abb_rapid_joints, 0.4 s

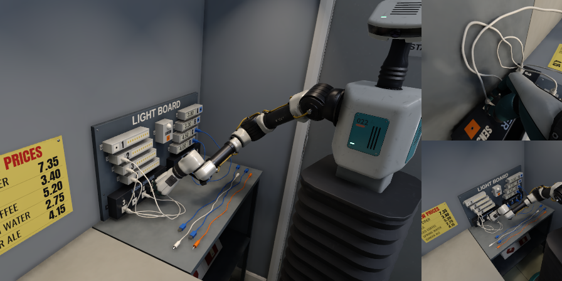R joints -25 56 86 8 -37 -13, 320 -667 43, -2 -82 -58, 87 27 -40, 0, tips 15 36 124, 17 57 126, 7 45 62, -10 43 56, -22 41 51. Torso joints 457. Base. Camera 900 194 701, -66 -65 -38, -71 70 6
MoveAbsJ [-24.8,56.3,86.2,7.6,-36.8,-13.3], vmax, fine, tool0;
g_MoveTo 0.1;
Set_thumb [14.9,35.7,124.0];
Set_index [16.5,56.6,126.3];
Set_middle [6.6,45.0,62.4];
Set_ring [-9.7,43.4,55.6];
Set_little [-22.0,41.4,51.0];
Set_torso [457.4];
Set_base [0.0,0.0,0.0];

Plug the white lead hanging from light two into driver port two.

MoveAbsJ [-25.9,56.5,87.5,6.5,-37.5,-11.7], vmax, fine, tool0;
g_MoveTo 0.0;
Set_thumb [17.9,47.6,120.0];
Set_index [18.2,42.6,121.3];
Set_ring [-9.8,43.6,55.4];
Set_little [-21.3,40.7,51.8];
Set_base [0.0,-0.1,0.0];
